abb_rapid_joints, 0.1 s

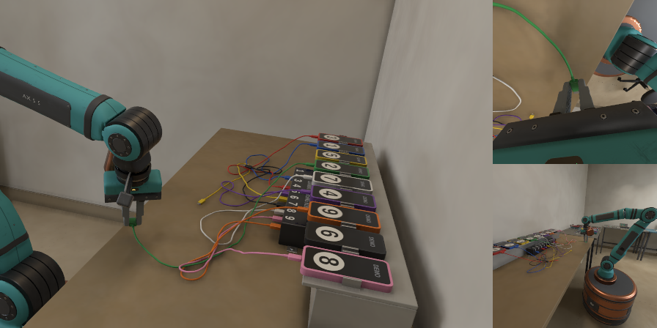R joints 18 -29 133 13 84 -126, 328 -38 53, -7 25 -97, -96 -27 0, 15. Camera 494 -807 513, 8 92 -37, 99 -5 10
MoveAbsJ [18.5,-28.7,133.3,12.6,83.9,-126.1], vmax, fine, tool0;
g_MoveTo 14.9;

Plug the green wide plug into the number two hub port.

MoveAbsJ [17.0,-29.7,127.8,14.1,87.3,-112.2], vmax, fine, tool0;
g_MoveTo 0.4;
